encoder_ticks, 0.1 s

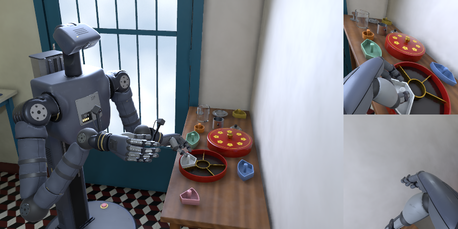R joints 25 26 -21 139 1 -62 105, 535 -114 300, 66 74 -12, 74 -62 25, 96, tips 15 -12 123, 21 106 124, 4 106 125, -13 107 122, -28 104 102. L joints 11 10 -36 127 -52 -111 124, 480 215 68, 80 9 -59, 12 -99 0, 14, tips 15 -27 124, 15 -67 125, 6 -45 64, -10 -42 58, -21 -40 53. Torso joints 593. Camera 1035 -767 786, -49 76 -43, 83 55 1
2328,2343,1813,3627,2056,1347,3243,96,15,-12,123,21,106,124,4,106,125,-13,107,122,-28,104,102,2168,2164,1641,3491,1459,783,3454,14,15,-27,124,15,-67,125,6,-45,64,-10,-42,58,-21,-40,53,593

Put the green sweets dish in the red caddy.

2330,2343,1813,3627,2057,1345,3243,96,15,-12,123,21,106,124,4,106,125,-13,107,122,-28,104,102,2166,2142,1690,3525,1423,755,3396,21,15,-22,124,15,-72,125,6,-44,69,-10,-42,60,-21,-39,58,593
